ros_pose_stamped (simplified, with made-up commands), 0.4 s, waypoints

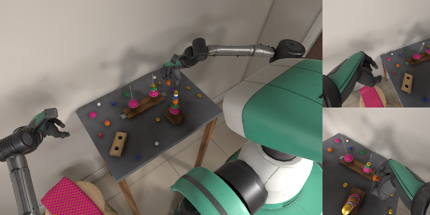R 553 -58 124, -16 29 -94, 99 8 -14, 8, tips 18 29 106, 18 62 108, 7 43 68, -10 41 61, -22 41 54. L 527 390 221, 1 -42 -91, -100 0 -1, 13, tips 15 -27 124, 15 -66 125, 6 -44 74, -10 -40 66, -22 -39 59. Base. Camera 39 348 841, 48 -34 -81, -59 -81 -1
right_pose: {position: {x: 0.5526, y: -0.0576, z: 0.1244}, orientation: {x: -0.677, y: -0.717, z: -0.053, w: 0.159}}
right_gripper: {position: 0.0085}
right_thumb: {thumb_x: 0.0176, thumb_y: 0.0293, thumb_z: 0.1065}
right_index: {index_x: 0.0178, index_y: 0.0621, index_z: 0.1080}
right_middle: {middle_x: 0.0066, middle_y: 0.0435, middle_z: 0.0678}
right_ring: {ring_x: -0.0099, ring_y: 0.0407, ring_z: 0.0605}
right_little: {little_x: -0.0218, little_y: 0.0405, little_z: 0.0543}
left_pose: {position: {x: 0.5275, y: 0.3900, z: 0.2210}, orientation: {x: 0.690, y: -0.691, z: 0.157, w: 0.149}}
left_gripper: {position: 0.0130}
left_thumb: {thumb_x: 0.0147, thumb_y: -0.0269, thumb_z: 0.1241}
left_index: {index_x: 0.0152, index_y: -0.0662, index_z: 0.1252}
left_middle: {middle_x: 0.0065, middle_y: -0.0437, middle_z: 0.0742}
left_ring: {ring_x: -0.0098, ring_y: -0.0404, ring_z: 0.0663}
left_little: {little_x: -0.0216, little_y: -0.0394, little_z: 0.0593}
base: {forward: 0.0000, left: 0.0000, turn_left: 0.000}

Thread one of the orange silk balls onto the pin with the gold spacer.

right_pose: {position: {x: 0.5908, y: -0.0228, z: 0.1831}, orientation: {x: -0.699, y: -0.696, z: -0.059, w: 0.154}}
right_gripper: {position: 0.0055}
right_thumb: {thumb_x: 0.0173, thumb_y: 0.0305, thumb_z: 0.1057}
right_index: {index_x: 0.0179, index_y: 0.0588, index_z: 0.1066}
right_middle: {middle_x: 0.0066, middle_y: 0.0435, middle_z: 0.0681}
right_ring: {ring_x: -0.0100, ring_y: 0.0404, ring_z: 0.0608}
right_little: {little_x: -0.0206, little_y: 0.0402, little_z: 0.0550}
left_pose: {position: {x: 0.5274, y: 0.3901, z: 0.2211}, orientation: {x: 0.690, y: -0.691, z: 0.157, w: 0.150}}
left_thumb: {thumb_x: 0.0148, thumb_y: -0.0268, thumb_z: 0.1242}
left_index: {index_x: 0.0145, index_y: -0.0663, index_z: 0.1256}
left_middle: {middle_x: 0.0064, middle_y: -0.0436, middle_z: 0.0742}
left_little: {little_x: -0.0213, little_y: -0.0396, little_z: 0.0593}
base: {forward: 0.0002, left: 0.0000, turn_left: 0.000}
